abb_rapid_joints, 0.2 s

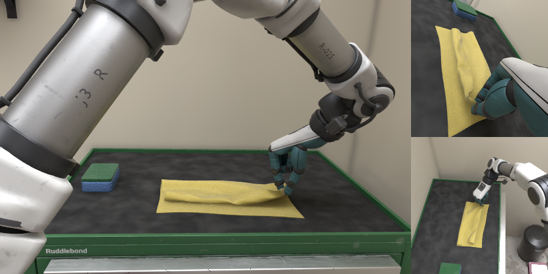R joints 56 33 -5 88 39 75 -123, 652 -528 45, 0 0 -100, 68 73 0, 0, tips 15 39 125, 16 53 126, 6 45 63, -10 43 56. Camera 47 -321 324, 96 -7 -28, -6 -100 3
MoveAbsJ [55.7,33.0,-4.6,88.2,39.4,75.4,-123.0], vmax, fine, tool0;
g_MoveTo 0.0;
Set_thumb [14.8,39.2,125.2];
Set_index [16.3,53.1,126.0];
Set_middle [6.2,44.8,62.9];
Set_ring [-10.1,43.0,55.6];

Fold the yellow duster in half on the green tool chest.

MoveAbsJ [56.2,33.4,-4.8,90.4,40.5,72.8,-123.6], vmax, fine, tool0;
Set_thumb [15.9,52.3,120.7];
Set_index [18.4,39.4,120.8];
Set_middle [6.3,44.4,63.5];
Set_ring [-10.1,42.9,55.6];
